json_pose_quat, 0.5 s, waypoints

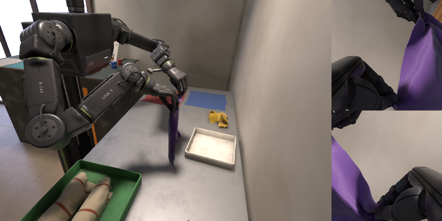R 489 -113 1056, 38 0 -93, 86 37 35, 0, tips 13 33 106, 19 41 105, 5 42 107, -11 39 102, -23 40 92. L 489 49 1056, 34 0 -94, -72 64 -26, 0, tips 9 -39 103, 17 -38 104, 4 -43 106, -11 -38 102, -23 -40 92. Base. Camera 613 -721 1383, -21 85 -48, 97 26 3
{"right": {"position": [0.489, -0.113, 1.056], "rotation": [0.160, 0.550, 0.813, 0.109], "gripper": 0.000, "thumb": [0.013, 0.033, 0.106], "index": [0.019, 0.041, 0.105], "middle": [0.005, 0.042, 0.107], "ring": [-0.011, 0.039, 0.102], "little": [-0.023, 0.040, 0.092]}, "left": {"position": [0.489, 0.049, 1.056], "rotation": [0.159, -0.417, 0.892, -0.074], "gripper": 0.000, "thumb": [0.009, -0.039, 0.103], "index": [0.017, -0.038, 0.104], "middle": [0.004, -0.043, 0.106], "ring": [-0.011, -0.038, 0.102], "little": [-0.023, -0.040, 0.092]}, "base": [0.000, 0.000, 0.000]}

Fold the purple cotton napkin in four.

{"right": {"position": [0.439, -0.104, 1.003], "rotation": [0.123, 0.554, 0.819, 0.083], "thumb": [0.015, 0.063, 0.092], "index": [0.015, 0.025, 0.098], "middle": [0.004, 0.032, 0.101], "ring": [-0.011, 0.038, 0.102], "little": [-0.024, 0.041, 0.092]}, "left": {"position": [0.438, 0.057, 1.003], "rotation": [0.118, -0.419, 0.899, -0.054], "thumb": [0.016, -0.059, 0.093], "index": [0.016, -0.026, 0.098], "middle": [0.003, -0.034, 0.102], "ring": [-0.011, -0.039, 0.102], "little": [-0.023, -0.041, 0.092]}}
